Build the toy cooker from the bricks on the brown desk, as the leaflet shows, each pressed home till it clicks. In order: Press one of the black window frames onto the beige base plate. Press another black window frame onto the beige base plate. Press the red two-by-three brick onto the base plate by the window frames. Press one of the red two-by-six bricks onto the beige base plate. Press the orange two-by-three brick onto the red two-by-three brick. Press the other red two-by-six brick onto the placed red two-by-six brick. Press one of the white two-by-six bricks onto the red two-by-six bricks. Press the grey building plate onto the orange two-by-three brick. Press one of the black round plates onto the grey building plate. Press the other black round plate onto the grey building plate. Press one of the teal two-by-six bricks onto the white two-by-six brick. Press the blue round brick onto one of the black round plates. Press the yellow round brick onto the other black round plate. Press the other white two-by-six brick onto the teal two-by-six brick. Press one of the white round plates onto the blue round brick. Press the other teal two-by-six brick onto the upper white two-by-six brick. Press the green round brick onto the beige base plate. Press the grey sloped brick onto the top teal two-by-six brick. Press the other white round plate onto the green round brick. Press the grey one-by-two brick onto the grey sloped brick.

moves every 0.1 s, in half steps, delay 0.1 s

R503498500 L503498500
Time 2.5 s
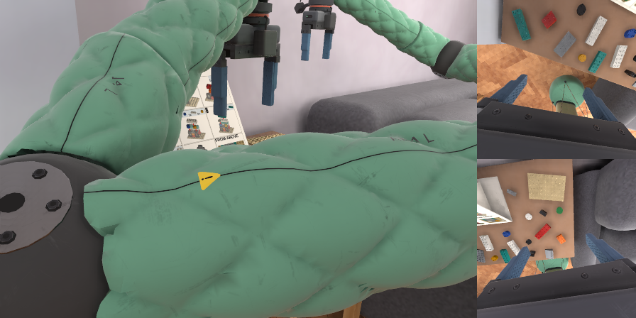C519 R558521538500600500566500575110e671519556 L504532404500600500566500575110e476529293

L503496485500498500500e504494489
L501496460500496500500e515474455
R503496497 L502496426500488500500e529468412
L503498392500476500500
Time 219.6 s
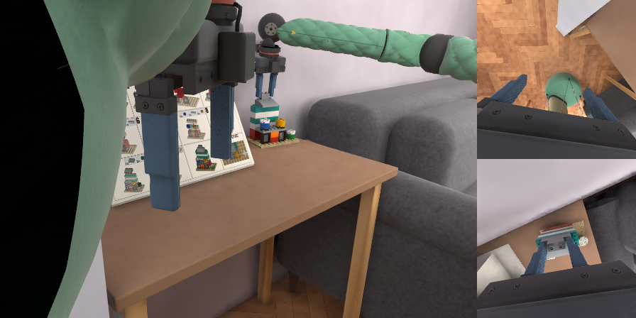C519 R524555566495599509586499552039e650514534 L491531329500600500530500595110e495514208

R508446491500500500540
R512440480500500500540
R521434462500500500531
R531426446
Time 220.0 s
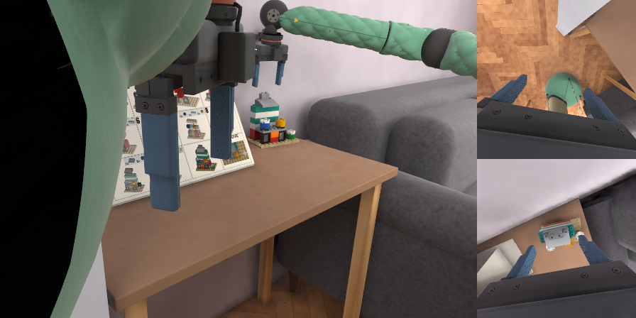C519 R526544563495599510586499552094e650510533 L491531329500600500530500595110e495514208

R538422433e526468500
R539426430
R532440444
R523460461
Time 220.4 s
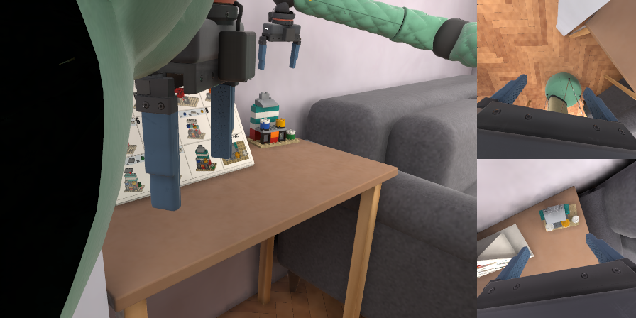C519 R532528550495599510585499552110e657504533 L491531329500600500530500595110e495513208

R512480480
hold
hold
hold
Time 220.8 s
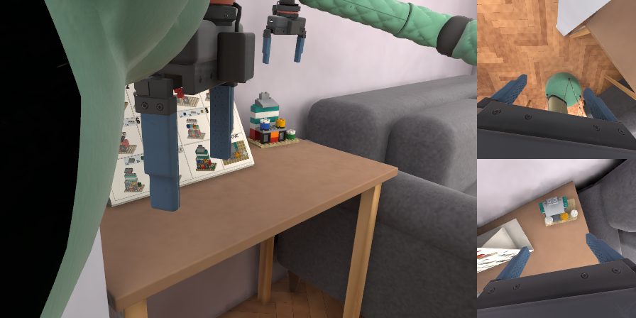C519 R534525546495599510586499552110e659502533 L491531329501600500530500595110e495513208

hold
hold
hold
hold
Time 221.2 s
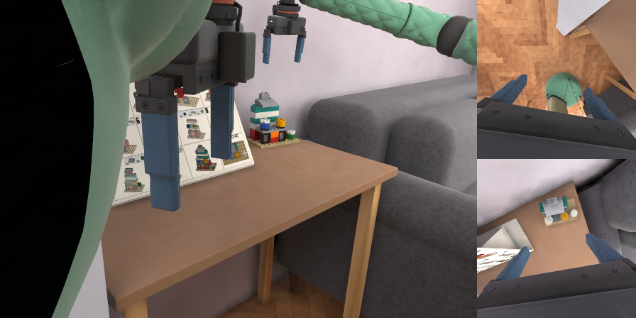C519 R534525546495599510586499552110e659502533 L491531329500600500530500595110e495513208

hold
hold
hold
hold
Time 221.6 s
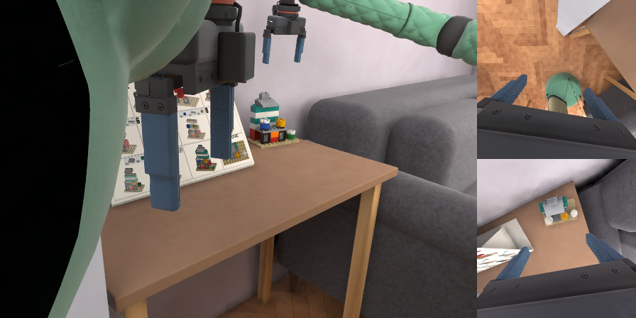C519 R534525546495599510586499552110e659502533 L491531329500600500530500595110e495513208

done
